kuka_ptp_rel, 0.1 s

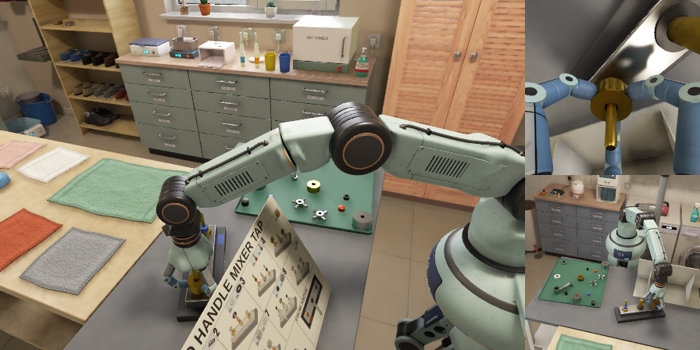R joints -24 60 50 -2 65 170, 614 281 69, 0 1 -100, -82 -58 -1, 37, tips 0 -27 132, 22 12 132, -23 14 132. Torso joints 312. Base. Camera 262 685 738, 32 -75 -59, -93 -36 -5

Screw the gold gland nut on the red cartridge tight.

GRIP(22.6)
SET_thumb({thumb_x 0.0, thumb_y -5.0, thumb_z 2.5})
SET_index({index_x 6.5, index_y 2.5, index_z 4.5})
SET_middle({middle_x -5.5, middle_y 5.0, middle_z 4.5})
